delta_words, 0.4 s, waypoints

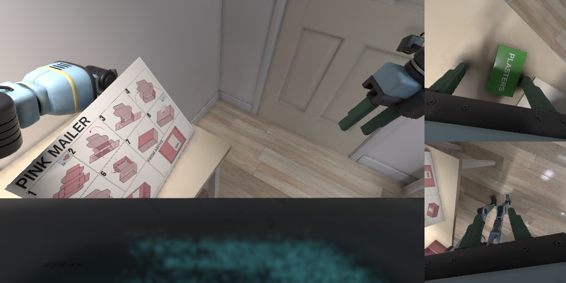R 290 325 258, -27 96 -1, 96 27 1, 45. L -319 597 534, 3 97 25, 99 0 -11, 101. Base. Head 0 56. Camera 1413, 0 83 56, 100 0 0

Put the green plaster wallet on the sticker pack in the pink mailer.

R right 0 L down 1 close 5 B500500500 E501500
